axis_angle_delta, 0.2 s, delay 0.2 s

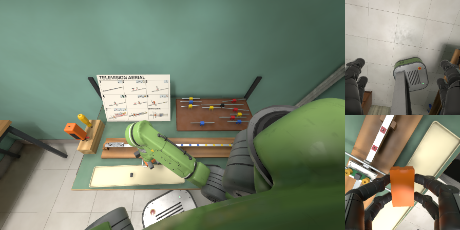R 321 -21 117, -1 -1 -100, -99 -15 1, 35, tips 18 -25 146, 18 25 146, -18 26 146, -18 -25 146. L 19 541 134, 0 0 -100, 96 -28 0, 126, tips 18 74 147, 18 -74 147, -18 -74 147, -18 74 147. Base. Head -25 55. Camera 96 -29 764, 52 -24 -82, -42 -91 0

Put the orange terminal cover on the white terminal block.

right position: 6.7 0.6 -0.2; rotation: 0.01 -0.01 1.00 35.5; gripper: 2.0; thumb: 0.0 1.3 -0.4; index: 0.0 -1.8 -0.6; middle: 0.0 -1.9 -0.6; ring: 0.0 2.0 -0.6
left position: 0.0 0.0 0.0
base: 0.0 0.0 0.0
